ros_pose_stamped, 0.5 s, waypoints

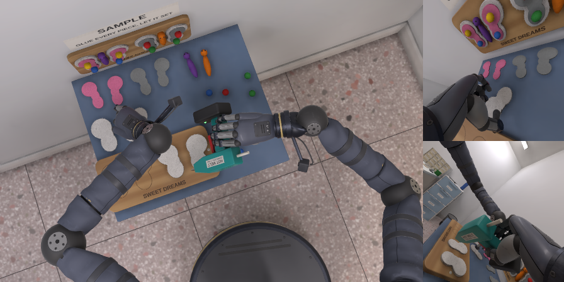R 495 92 944, 12 70 -70, -14 71 69, 22, tips 15 26 124, 20 64 125, 4 63 125, -12 62 121, -29 60 109. L 587 312 806, 0 0 -100, -66 -75 0, 29, tips 16 -16 107, 16 -78 108, 6 -43 74, -10 -40 66, -21 -39 60. Base. Camera 318 136 2164, 14 -2 -99, -13 -99 0
right_pose: {position: {x: 0.4946, y: 0.0920, z: 0.9437}, orientation: {x: -0.042, y: 0.922, z: 0.376, w: 0.082}}
right_gripper: {position: 0.0220}
right_thumb: {thumb_x: 0.0152, thumb_y: 0.0264, thumb_z: 0.1244}
right_index: {index_x: 0.0204, index_y: 0.0637, index_z: 0.1249}
right_middle: {middle_x: 0.0038, middle_y: 0.0629, middle_z: 0.1247}
right_ring: {ring_x: -0.0123, ring_y: 0.0616, ring_z: 0.1214}
right_little: {little_x: -0.0287, little_y: 0.0605, little_z: 0.1091}
left_pose: {position: {x: 0.5869, y: 0.3122, z: 0.8061}, orientation: {x: 0.935, y: -0.355, z: 0.001, w: 0.000}}
left_gripper: {position: 0.0295}
left_thumb: {thumb_x: 0.0163, thumb_y: -0.0165, thumb_z: 0.1072}
left_index: {index_x: 0.0161, index_y: -0.0784, index_z: 0.1077}
left_middle: {middle_x: 0.0063, middle_y: -0.0435, middle_z: 0.0744}
left_ring: {ring_x: -0.0100, ring_y: -0.0402, ring_z: 0.0663}
left_little: {little_x: -0.0210, little_y: -0.0394, little_z: 0.0596}
base: {forward: 0.0000, left: 0.0000, turn_left: 0.000}

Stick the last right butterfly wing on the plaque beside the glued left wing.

right_pose: {position: {x: 0.4941, y: 0.0916, z: 0.9451}, orientation: {x: -0.042, y: 0.922, z: 0.377, w: 0.084}}
right_gripper: {position: 0.0069}
right_thumb: {thumb_x: 0.0149, thumb_y: 0.0603, thumb_z: 0.1104}
right_index: {index_x: 0.0205, index_y: 0.0475, index_z: 0.1193}
right_middle: {middle_x: 0.0044, middle_y: 0.0546, middle_z: 0.1210}
right_ring: {ring_x: -0.0123, ring_y: 0.0572, ring_z: 0.1198}
right_little: {little_x: -0.0288, little_y: 0.0598, little_z: 0.1089}
left_pose: {position: {x: 0.5919, y: 0.3113, z: 0.7964}, orientation: {x: 0.965, y: -0.261, z: 0.000, w: -0.003}}
left_gripper: {position: 0.0297}
left_thumb: {thumb_x: 0.0162, thumb_y: -0.0164, thumb_z: 0.1072}
left_middle: {middle_x: 0.0063, middle_y: -0.0435, middle_z: 0.0745}
left_ring: {ring_x: -0.0099, ring_y: -0.0402, ring_z: 0.0664}
left_little: {little_x: -0.0211, little_y: -0.0394, little_z: 0.0594}
